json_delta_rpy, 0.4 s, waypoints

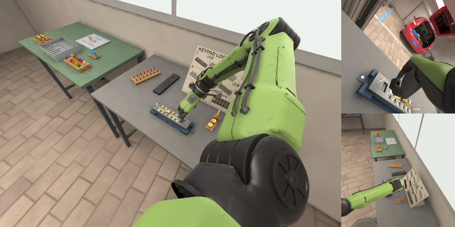R 376 -429 101, 31 6 -95, -7 100 5, 12, tips 15 28 124, 16 66 125, 6 45 63, -10 43 56. Base. Head -46 52. Camera 102 -55 690, 43 -45 -78, -72 -70 0

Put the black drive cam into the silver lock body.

{"arm": {"position": {"x": 0.3, "y": 1.1, "z": -17.4}, "grip": 0.00, "thumb": {"thumb_x": 1.9, "thumb_y": 16.2, "thumb_z": -4.3}, "index": {"index_x": 1.6, "index_y": -15.5, "index_z": -4.8}, "middle": {"middle_x": 0.0, "middle_y": 0.0, "middle_z": -0.1}, "ring": {"ring_x": 0.0, "ring_y": -0.4, "ring_z": 0.3}}}
